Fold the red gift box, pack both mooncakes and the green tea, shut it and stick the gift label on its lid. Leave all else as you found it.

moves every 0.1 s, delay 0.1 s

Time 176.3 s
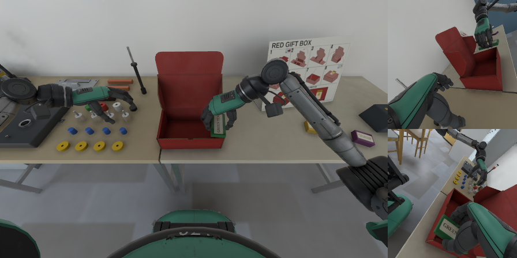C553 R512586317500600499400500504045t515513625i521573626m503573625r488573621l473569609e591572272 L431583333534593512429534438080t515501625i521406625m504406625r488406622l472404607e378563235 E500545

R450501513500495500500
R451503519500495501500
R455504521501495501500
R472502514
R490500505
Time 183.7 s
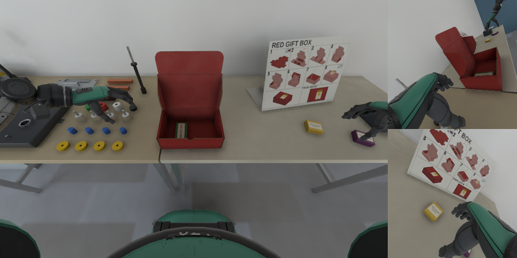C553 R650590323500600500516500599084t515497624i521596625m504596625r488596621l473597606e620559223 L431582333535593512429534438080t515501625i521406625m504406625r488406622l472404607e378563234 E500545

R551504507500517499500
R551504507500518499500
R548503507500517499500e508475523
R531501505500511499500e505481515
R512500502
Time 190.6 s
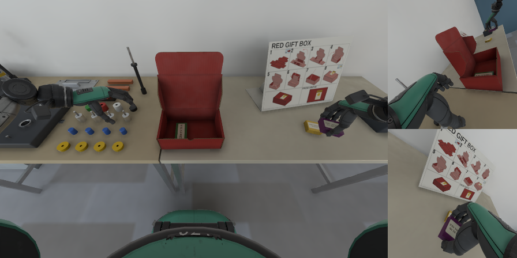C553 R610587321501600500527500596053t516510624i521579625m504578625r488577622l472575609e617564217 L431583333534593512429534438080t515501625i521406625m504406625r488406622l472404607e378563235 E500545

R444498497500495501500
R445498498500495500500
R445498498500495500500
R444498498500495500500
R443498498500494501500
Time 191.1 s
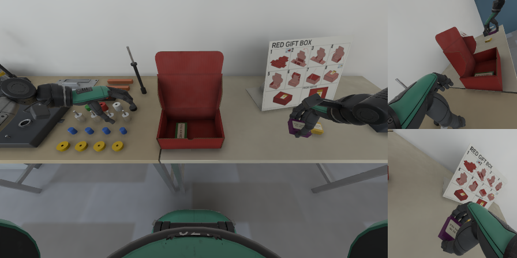C553 R580586319501600500519500598053t516510624i521579625m504578625r488577622l472575609e620558225 L431582333534593512429534438080t515501625i521406625m504406625r488406622l472404607e378563234 E500545

R445499498500495501500e505485533
R447499498500495501500e493508536
R447498499500495501500e481530538
R445499499500495501500e472539541
R443499499500495500500
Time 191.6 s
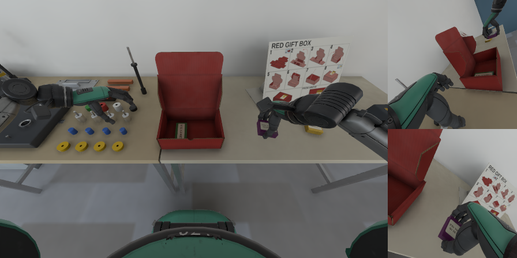C553 R553587318500600500510500599053t516510624i521579625m504578625r488577622l472575609e615564244 L431583333534593512429534438080t515501625i521406625m504406625r488406622l472404607e378563235 E500545

R444498498500494500500
R445497499500494500500
R446498499500495500500
R446498499500495501500
R448499499500495501500
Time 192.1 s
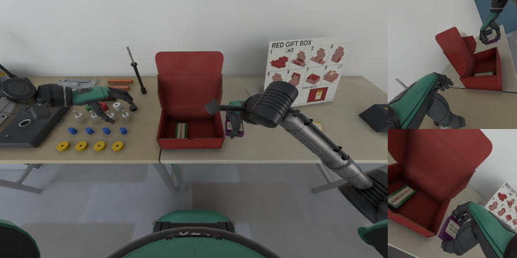C553 R524586317500600500501500600053t516510624i521579625m504578625r488577622l472575609e593577265 L431583333534593512429534438080t515501625i521406625m504406625r488406622l472404607e378563234 E500545

R449500502500495500500
R450501508500495500500
R452502515500495500500
R454503523500495501500
R462503525501496501500
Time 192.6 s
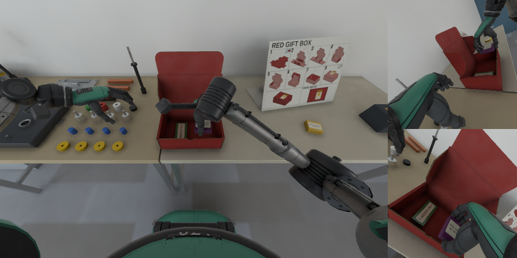C553 R498587323500600499492501600053t516510624i521579625m504578625r488577622l472575609e572578277 L431583333534593512429534438080t515501625i521406625m504406625r488406622l472404607e378563234 E500545

R479502515
R494500505
hold
hold
hold
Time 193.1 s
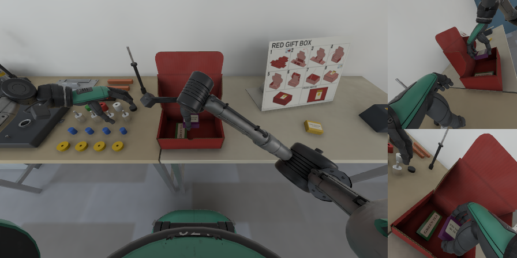C553 R493587327500600500490500600053t516510624i521579625m504578625r488577622l472575609e567577280 L431582333534593512429534438080t515501625i521406625m504406625r488406622l472404607e378563235 E500545

hold
R501500500
R501500500
hold
hold
R507519502e512503494
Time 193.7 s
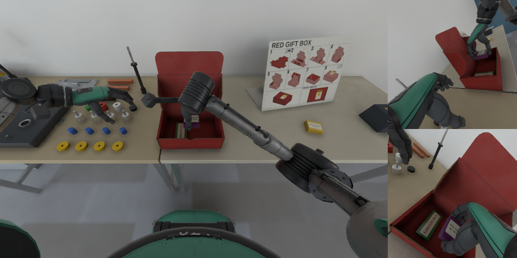C553 R493587327499600500491500600053t516510624i521579625m504578625r488577622l472575609e568577279 L431583333534593512429534438080t515501625i521406625m504406625r488406622l472404607e378563234 E500545

R514537504
R516542505
R512536504500499500500
R507529503
R502524502
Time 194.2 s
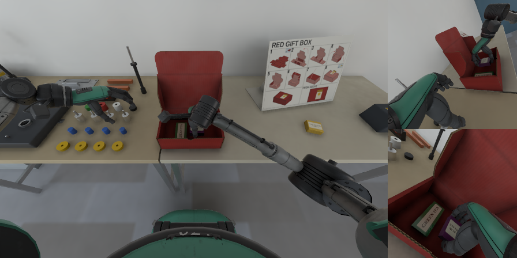C553 R499606329500600500490500599053t516510624i521579625m504578625r488577622l472575609e576581272 L431582333534593512429534438080t515501625i521406625m504406625r488406622l472404607e378563234 E500545

R500517501
R499511501
R495505500
R489502499
R483500499
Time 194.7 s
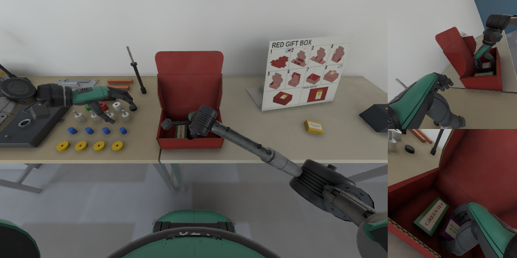C553 R497611329500600500490500599053t516510624i521579625m504578625r488577622l472575609e575583271 L431582333534593512429534438080t515501625i521406625m504406625r488406622l472404607e378563234 E500545

R481500500
R486499500
hold
hold
hold
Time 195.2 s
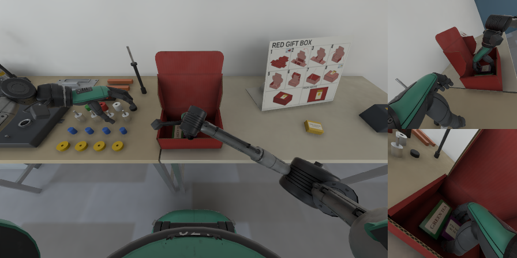C553 R491611329500600500490500599053t516510624i521579625m504578625r488577622l472575609e570583272 L431582333534593512429534438080t515501625i521406625m504406625r488406622l472404607e378563234 E500545

R500500499
hold
hold
R500500499
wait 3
Rt500506500i500497500m500497500
Rt500499500i500499500m500499500
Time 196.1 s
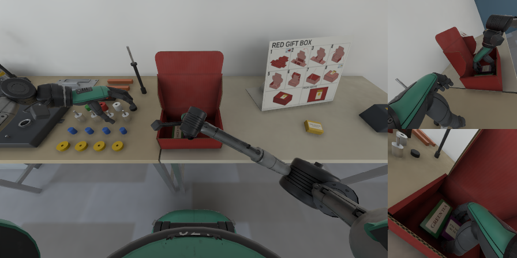C553 R491612329500600500490500599053t516510624i521579625m504578625r488577622l472575609e570584272 L431582333534593512429534438080t515501625i521406625m504406625r488406622l472404607e378563234 E500545

Ri500501500m500501500r500501500l500501500
Rt500499500i500502500m500502500r500502500l500502500
Rt500499500i500503500m500503500r500503500l500503500
Rt500498500i500503500m500503500r500504500l500504500
Rt500493500i500509500m500510500r500512500l500512500
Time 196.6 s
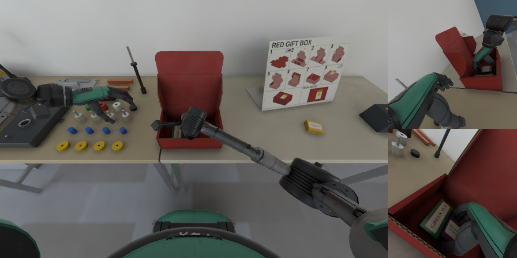C553 R491612329500600500490500599059t516507625i521582625m504580625r488580622l473577609e570584272 L431582333534593512429534438080t515501625i521406625m504406625r488406622l472404607e378563234 E500545

Rt500495500l500512500
Rt500498500
Rl501503499
Rl500503499
hold
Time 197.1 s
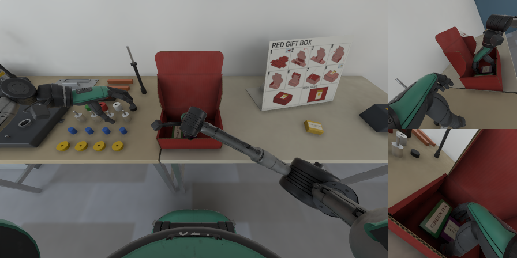C553 R491612329500600500490500599072t516503625i521590625m504590625r488591622l473589609e570584272 L431582333534593512429534438080t515501625i521406625m504406625r488406622l472404607e378563234 E500545

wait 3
R500499500
hold
R500499501
hold
hold
